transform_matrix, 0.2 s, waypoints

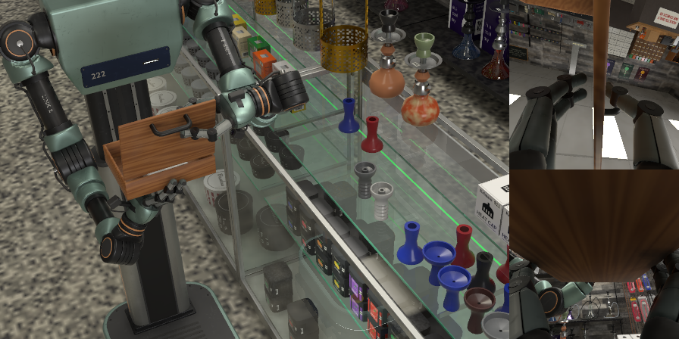R 514 -32 1304, -1 57 82, 100 6 -3, 126, tips 0 -82 141, 12 84 139, -12 81 142. L 607 1 1438, 3 -100 -3, 98 4 -18, 19, tips 0 19 145, 12 -18 147, -12 -17 147. Camera 1886 -327 2253, -77 28 -58, 39 92 -7
right matrix: 0.068 0.998 -0.008 0.514 -0.823 0.060 0.565 -0.032 0.565 -0.032 0.825 1.304; gripper: 0.126; thumb: 0.000 -0.082 0.141; index: 0.012 0.084 0.139; middle: -0.012 0.081 0.142
left matrix: -0.181 0.983 0.033 0.607 0.028 0.039 -0.999 0.001 -0.983 -0.180 -0.035 1.438; gripper: 0.019; thumb: 0.000 0.019 0.145; index: 0.012 -0.018 0.147; middle: -0.012 -0.017 0.147

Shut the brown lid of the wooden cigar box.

right matrix: 0.065 0.998 -0.012 0.513 -0.822 0.060 0.566 -0.031 0.566 -0.027 0.824 1.306; thumb: 0.000 -0.055 0.149; index: 0.012 0.071 0.145; middle: -0.012 0.059 0.149
left matrix: -0.144 0.989 0.043 0.609 -0.008 0.042 -0.999 0.006 -0.990 -0.144 0.002 1.438; gripper: 0.025; thumb: 0.000 0.022 0.146; index: 0.012 -0.021 0.147; middle: -0.012 -0.021 0.147
